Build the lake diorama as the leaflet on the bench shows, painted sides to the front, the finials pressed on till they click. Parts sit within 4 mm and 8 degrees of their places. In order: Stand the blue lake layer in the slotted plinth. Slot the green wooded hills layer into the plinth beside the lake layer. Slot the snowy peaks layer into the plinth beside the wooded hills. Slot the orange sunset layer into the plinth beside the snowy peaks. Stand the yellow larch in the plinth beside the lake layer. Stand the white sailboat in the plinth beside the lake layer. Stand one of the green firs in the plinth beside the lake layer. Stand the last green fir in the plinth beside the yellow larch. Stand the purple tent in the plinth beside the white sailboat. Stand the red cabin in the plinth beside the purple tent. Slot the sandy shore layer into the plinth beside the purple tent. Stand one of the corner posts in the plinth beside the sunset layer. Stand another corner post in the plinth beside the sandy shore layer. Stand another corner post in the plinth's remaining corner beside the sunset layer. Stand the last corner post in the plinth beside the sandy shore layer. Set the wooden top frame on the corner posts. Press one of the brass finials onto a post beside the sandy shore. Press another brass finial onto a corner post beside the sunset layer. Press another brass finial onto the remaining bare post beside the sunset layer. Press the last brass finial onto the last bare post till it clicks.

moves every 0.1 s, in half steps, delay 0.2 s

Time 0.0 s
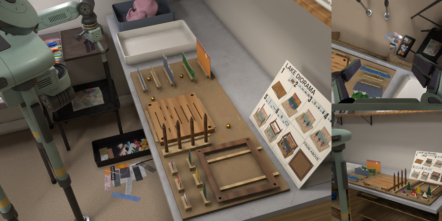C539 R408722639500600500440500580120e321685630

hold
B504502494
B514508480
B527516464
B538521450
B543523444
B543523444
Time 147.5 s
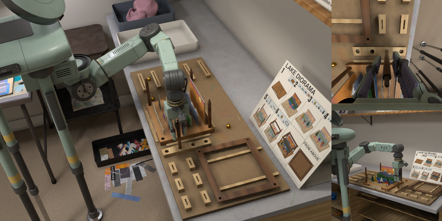C539 R496749529500600500403500475030e476692617

hold
hold
hold
hold
hold
hold
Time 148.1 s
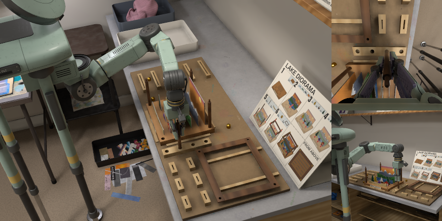C539 R496749529500600500403500475013e476692617

hold
R500498500
R500492500
R500484500
R500476500
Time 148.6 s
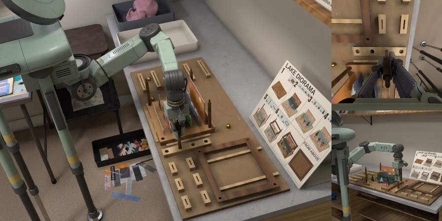C539 R496749529500600500403500475011e476692617

R500478500
R500488500
hold
hold
R500482500
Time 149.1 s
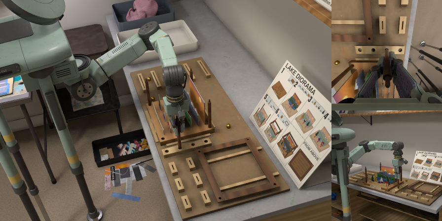C539 R496744529500600500403500475011e475690617

R495464504
R480464517
R464472531
R445478547501500502500e472496548
R438484553
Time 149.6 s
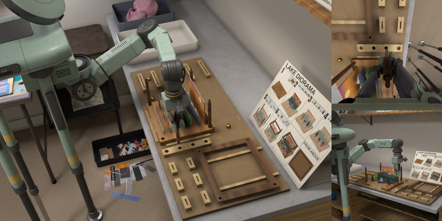C539 R494738530500600500403500475011e473688618

R445498547500500503500
R462514533
R480524517
R494522505
R498514501
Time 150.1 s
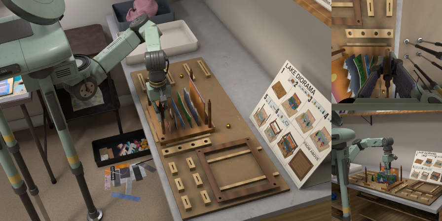C539 R480737542500600499403500475011e466688631

hold
hold
hold
R499514498
R499526498
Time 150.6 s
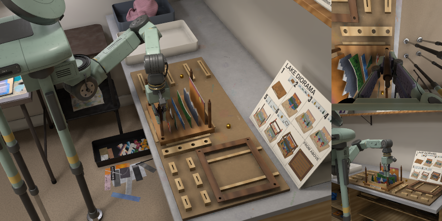C539 R479740543499600500403499475011e466689632

R500524500
R501516502
R500514500
R500514500
R500516500
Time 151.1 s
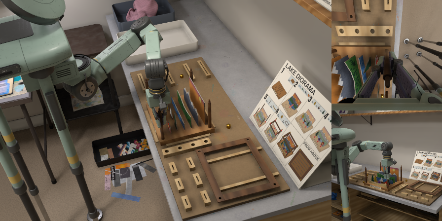C539 R479745543499600500403499475011e466691632

R500516500
hold
hold
R500504500500500500513
hold
hold
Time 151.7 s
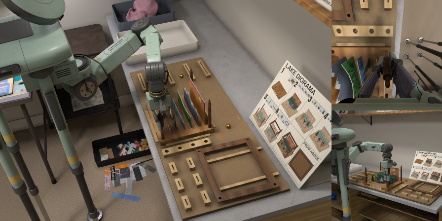C539 R479748543499600500403499475011e467692632

R500500500
hold
hold
R500496500
R500478500
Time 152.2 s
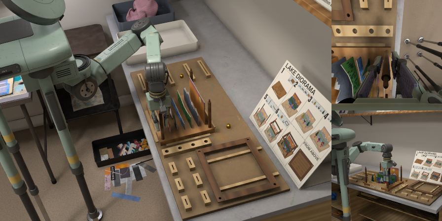C539 R479748543499600500403499475024e467693632

R500456500
R500436500
R500422500
R500422500
R502428499501500502512
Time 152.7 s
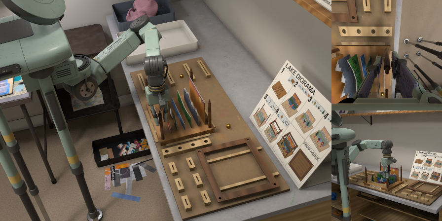C539 R479739543500600500403499475024e465689632

R508452491
R519478479500500500500
R534502460
R547522444
R553536436
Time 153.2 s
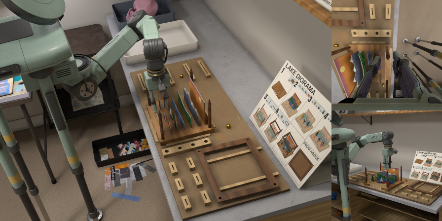C539 R481723541499600500403499475035e465682627

R558544432
R559548431499502498500
R559550431
R559550428
R559548428
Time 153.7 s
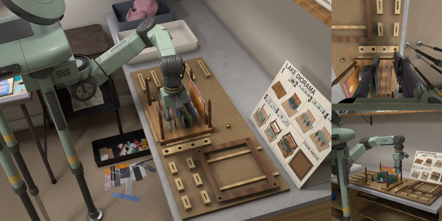C539 R495733524498600500403499476036e475684610

R559548431
R559552431500502497500
R559550431
R555548435
R540550452
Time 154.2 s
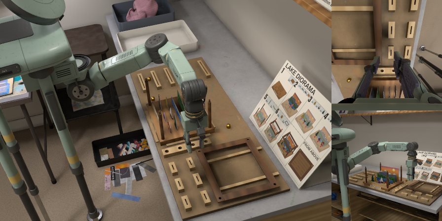C539 R512746504498600501403499477036e483692589

R525552471
R513542484497500497500
R505528496
R500514500
hold
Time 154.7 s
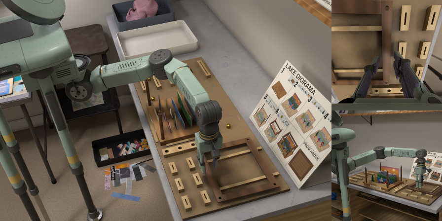C539 R521759493499600501403499477036e485700575

hold
hold
R500514500
R500530503500502500500
R500538503
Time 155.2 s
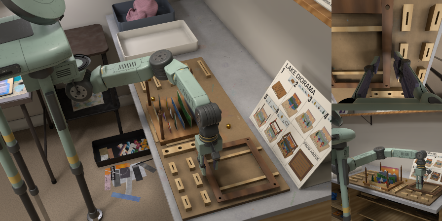C539 R521761493500600500403500477036e486701576

R500534500
R499526498
R500518500
R500508500
hold
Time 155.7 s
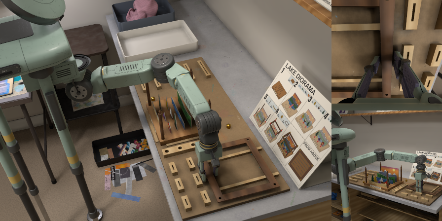C539 R521770493500600500402500478036e486705576

R500502500
R500502500500500500464
hold
hold
hold
hold
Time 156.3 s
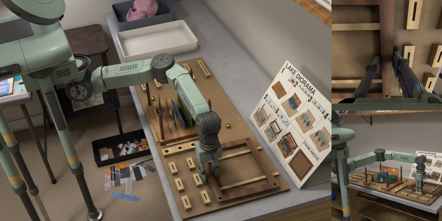C539 R521770493500600500403500478029e486706576

hold
R500500500
R500498500
R500492500
R500482500
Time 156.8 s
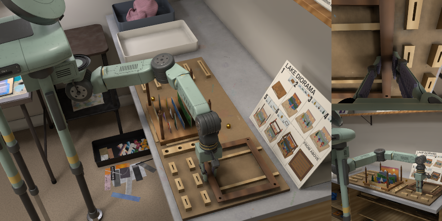C539 R521770493500600500402500478025e486706576

R500478500
R500484500
hold
hold
hold
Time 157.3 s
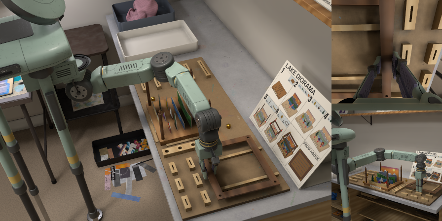C539 R521767493500600500403500478025e486704576

R500476500
R498450504
R489428518
R481414533
R474408541
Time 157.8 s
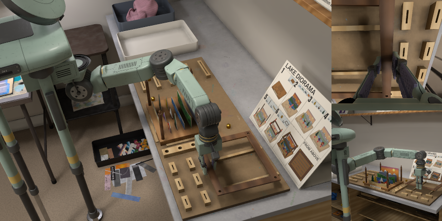C539 R521759494500600500403500478025e486702577

R470406547
R468410549
R466412553
R460422564e479466558
R455438573502498499500
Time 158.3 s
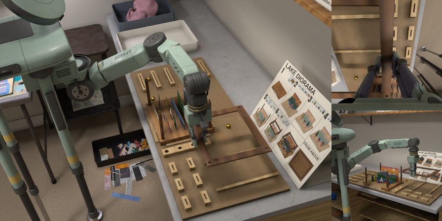C539 R513735506500600499402500478025e482688588

R451460581
R445476587
R444488591
R442492592
R441494593501498504500
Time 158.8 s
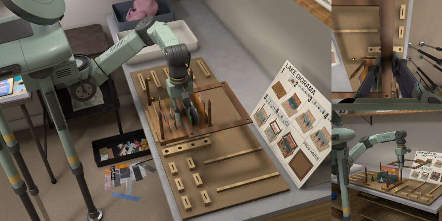C539 R499722527502600500403502477025e474681610

R442496592
R442496595
R442494592
R444494588501498502500
R447498585
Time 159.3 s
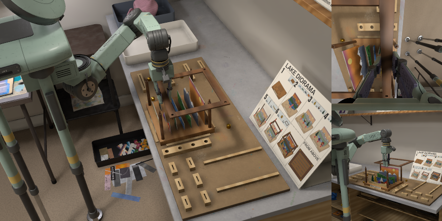C539 R483720553501600499403500476025e459682635

R458514568
R472530548e457522542
R485534526e466504524
R494526508e476494512
R498514501e490494503
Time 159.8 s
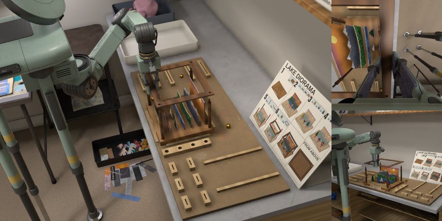C539 R472724571500600500403500475025e444689652

hold
hold
hold
R499510498
R499520498
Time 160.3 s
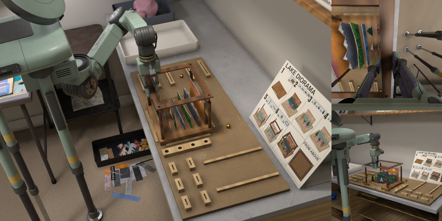C539 R471727572500600500403500475025e441688654

R500520500
R501514502
R500512500
R500514500
R500516500
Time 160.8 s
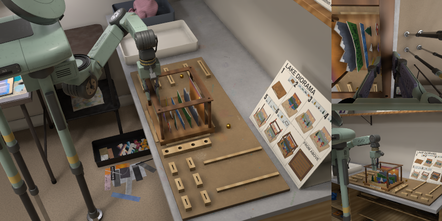C539 R471731572500600500403500475025e441690654

R500512500
R500506500
hold
hold
R500502500500500500513
hold
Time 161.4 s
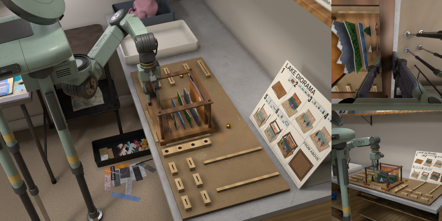C539 R471734571500600500403500475025e441691655

hold
hold
hold
hold
R500488500
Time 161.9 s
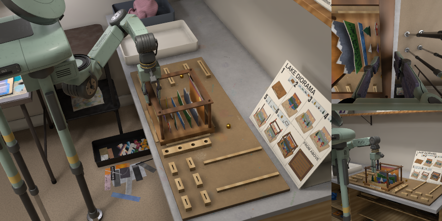C539 R471734571500600500403500475038e441691655

R500466500
R500454503500498500509
R499456508500494500500
R499470517500484500500
R498486528500472500500
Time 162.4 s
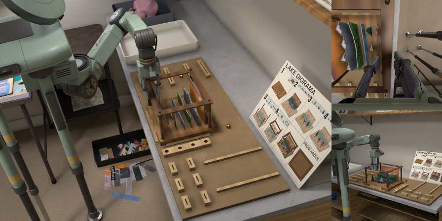C539 R471728572500600500403500475039e440688654

R497496537500466500500
R496500538500464500500
R496500538500464500500
R496500538501462502500
R494500539501462502500
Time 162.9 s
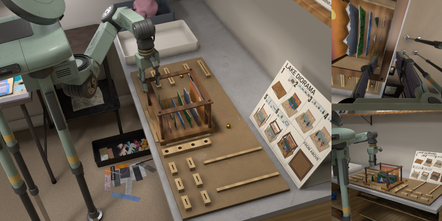C539 R470724580500600500413500451047e431686658

R497500539500464500500
R497498539500464500500
R497498539500464500500
R496500538502464499500
R496500538503464500500
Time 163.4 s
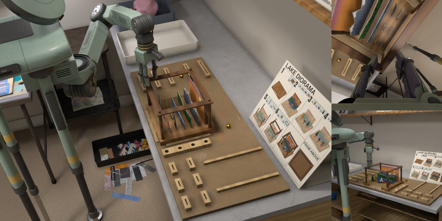C539 R469724590500600499435500424047e418684662

R496500541501464502500
R497500539500464500500
R496500538500464500500
R496498538500462500500
R497500537500464500500
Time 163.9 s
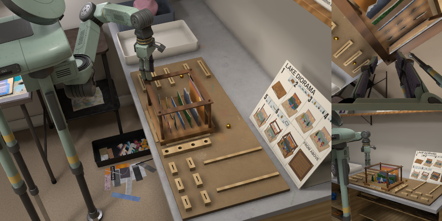C539 R468724601500600500465500406047e406683663

R497502537500464500500
R496506538502464499500
R494514539502464499500
R494524536500466500500
R496534532500466500500
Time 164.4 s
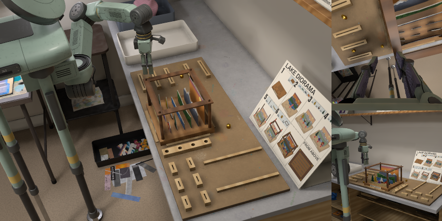C539 R467724612500600500500500400047e395682663

R498550525501476502500
R500568513500490500500
R500584506
R498594501
R500590500
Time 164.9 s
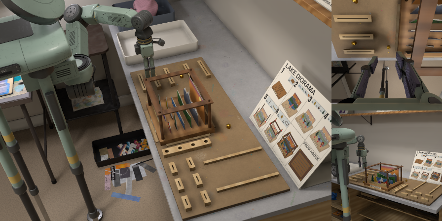C539 R466736619500600500524500403047e388685664

R500574500
R499556498
R500538500
R500522500
hold
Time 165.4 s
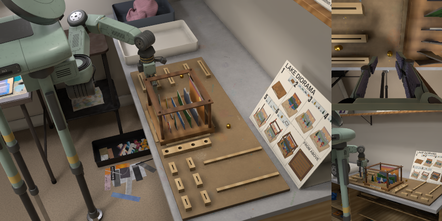C539 R466759619500600500524500403047e389693667

R500500500
hold
R500500500
R500510500
R500530500501498502500
R500540500
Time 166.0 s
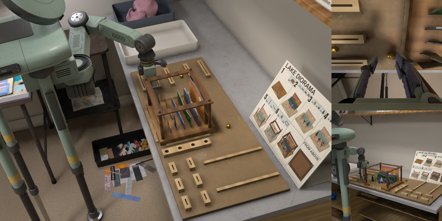C539 R466762619500600500524500403047e390694667

R500534500
R500522500
R499510498
hold
hold
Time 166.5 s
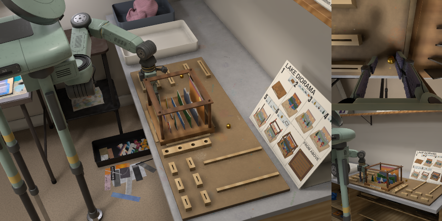C539 R466770619499600500525500403047e392697668

R500500500500500500460
R500500500500500500460
R500500500500500500460
R500500500500500500460
R498500501500500500466
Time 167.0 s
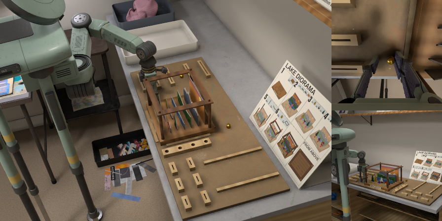C539 R466770619500600500525500403038e392697668

hold
R500500500
hold
hold
hold
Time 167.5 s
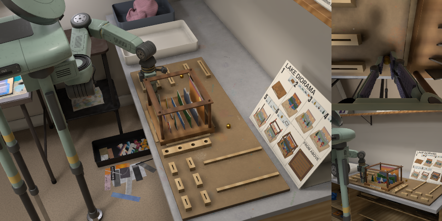C539 R466770619500600500525500403016e391697668

R500498500
R500496500
R501486502
R501468502
R499446498
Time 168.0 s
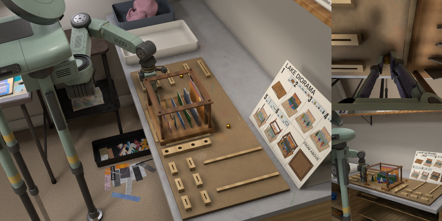C539 R466769619500600500525500403016e391697668

R498424491e493474492
R498410486
R497404484
R496406483
R497402481
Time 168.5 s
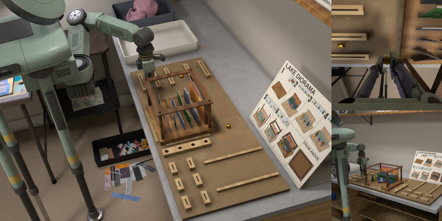C539 R466750617500600501525501403016e390690666

R496404477
R494406468e513464484
R490420458e532484494
R490442448e537488497
R491472450e529484494
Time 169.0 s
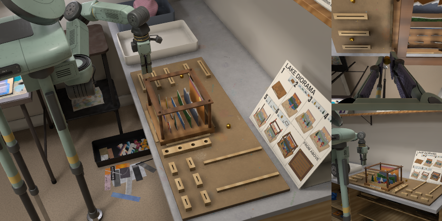C539 R464724610500600501525500403016e391679662

R492504460
R495522475
R498526489
R500518497
R500508500499502498500
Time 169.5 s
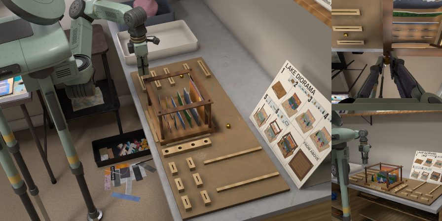C539 R462722600499600501525501403016e397676660

hold
hold
R507508502e511508504
R514516504e521518509
R511518504e522524510
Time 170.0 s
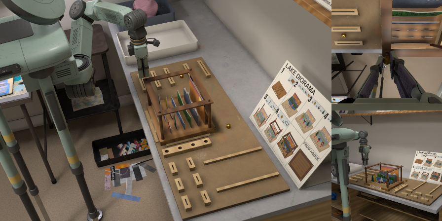C539 R462724600500600500524500403016e397678661

R504516502e516524510
R500518500e509518508
R499520498e504512505
R500520500
R500520500
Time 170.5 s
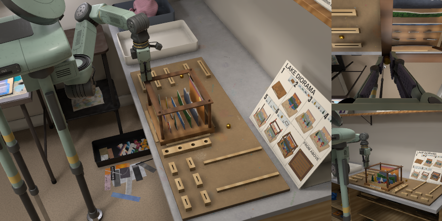C539 R464729600500600500524500403016e401683664

R500520500
hold
hold
R498506501
R498496501
R500494500
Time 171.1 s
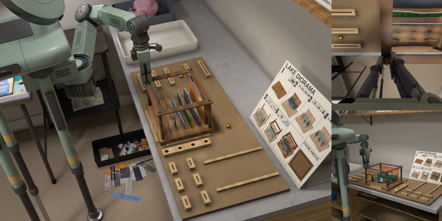C539 R464730600501600500524500403016e402684664

hold
hold
hold
R500502500
R500504500500500500512
R500504500
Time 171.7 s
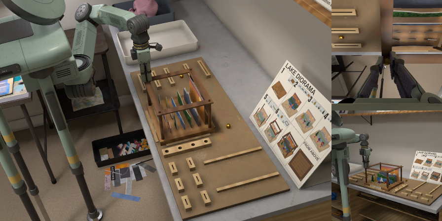C539 R464729600500600500524500403016e402684664

hold
hold
R500498500
R500482500
R500462500500500500533
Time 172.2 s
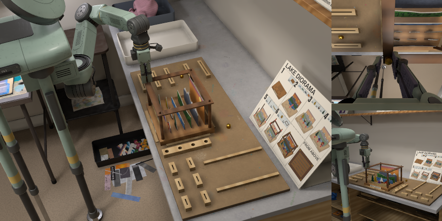C539 R464730600500600500524500403028e402684664

R500454503
R501460510
R499482530497500500500
R498506549492502499500
R498526568489504499500
